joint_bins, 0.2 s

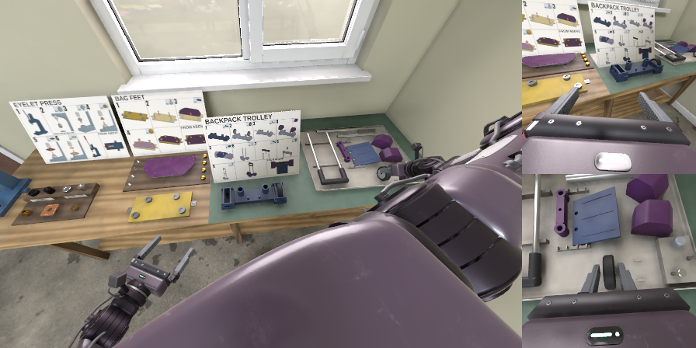R joints 3 95 -88 61 28 16 -54, 242 -788 67, 52 -24 -82, -42 -91 0, 33. L joints -33 65 -22 123 3 9 -147, 370 132 137, 63 -71 -33, -75 -66 0, 110. Torso joints 760. Base. Head -30 54. Camera 115 -39 711, 51 -29 -81, -50 -87 0

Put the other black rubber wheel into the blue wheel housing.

128 128 128 128 128 128 128 0 128 128 128 128 128 128 128 255 128 128 128 128 128 128
